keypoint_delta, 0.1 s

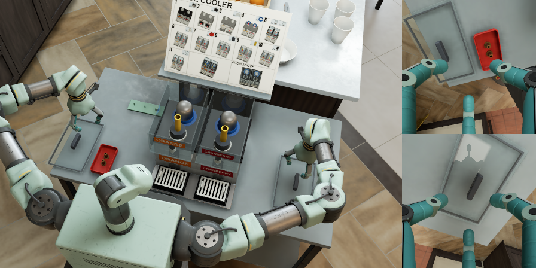R 430 1357 750, 0 100 0, 94 0 -34, 64, tips 0 -40 147, 35 20 147, -35 20 147. L -380 1300 893, 0 100 0, 100 0 -3, 64, tips 0 40 147, 35 -21 147, -35 -21 147. Base. Camera 1512, 3 84 54, 100 -4 0

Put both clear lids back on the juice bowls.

R520554495493499493507499506t500500500i500500500m500500500 L454561511505500490497501510t500501500i500500500m500500500 B500500500
